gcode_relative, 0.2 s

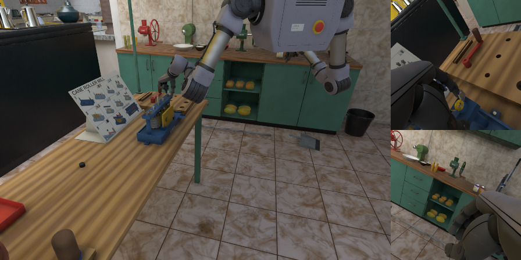R 458 -328 321, 38 14 -92, 87 -41 29, 14, tips 15 32 124, 22 61 125, 5 61 125, -11 40 66, -27 38 60. L 413 444 172, 4 1 -100, -86 -52 -3, 22, tips 15 -22 124, 23 -75 126, 5 -43 74, -11 -40 66, -27 -38 59. Base. Camera -895 624 645, 85 -22 -48, -25 -97 1

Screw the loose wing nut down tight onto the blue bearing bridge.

T2 G91 G1 X2.1 Y1.3 Z0.2 A0.0 B0.0 C0.0 S0.0
T2 M100 (thumb) 1.4 -23.1 -6.6
T2 M100 (index) -2.1 21.9 -8.0
T2 M100 (middle) 0.0 0.4 -2.4
T2 M100 (ring) 0.1 0.0 -1.5
T2 M100 (little) 0.0 0.0 -2.6
